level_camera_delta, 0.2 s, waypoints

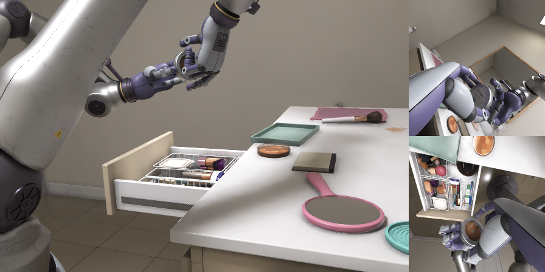R -45 49 948, -69 25 67, 4 95 -32, 55, tips 16 -2 137, 27 103 139, 6 36 98, -11 31 88. L -53 52 964, 71 -21 -67, -65 17 -74, 64, tips 16 -10 137, 26 -91 138, 5 -91 138, -11 -28 72. Camera 427, -1 23 97, 100 4 0

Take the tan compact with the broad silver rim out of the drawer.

R500501500500500500494t500505500i500497500m500500499r500500500 L500500500500500500484t503463492i499519497m500519495r500499500
